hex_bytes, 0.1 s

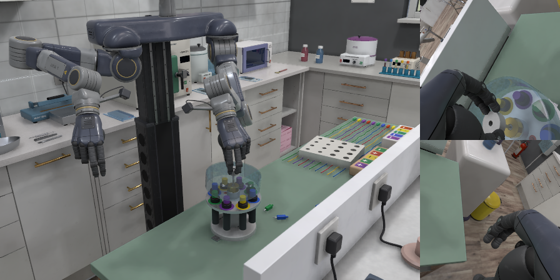R -301 431 894, 0 100 0, 23 0 -97, 45, tips 15 17 124, 24 77 125, 7 77 126, -10 40 66, -21 39 60. L 49 472 955, 8 100 3, -28 0 96, 24, tips 14 -24 124, 24 -60 125, 6 -66 125, -10 -43 56, -22 -42 51. Base. Camera 677, -1 38 93, 100 2 0

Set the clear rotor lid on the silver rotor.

8008008008008008008618008008008008008008008008008008008008008008007FD7FD822800800800E64800800800800800800800800800800800800800800800800800800
